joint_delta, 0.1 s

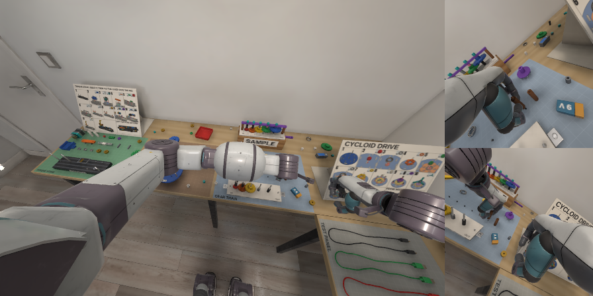R joints 66 96 -89 141 28 -48 71, 401 -381 148, -1 0 -100, 100 0 -1, 10, tips 24 37 133, 26 80 135, 9 54 93. L joints 66 11 -89 101 20 -81 77, 554 -218 41, 0 0 -100, -97 25 0, 2, tips 24 -41 133, 27 -71 135, 9 -56 79. Torso joints 554. Base. Head 9 50. Camera 124 11 710, 64 10 -76, 15 -99 0

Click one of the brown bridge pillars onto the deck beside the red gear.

R500500500500500500500501t500500500i499500500m500500500 L523501516528528468496498t501496498i501504498m500500500 B500500500
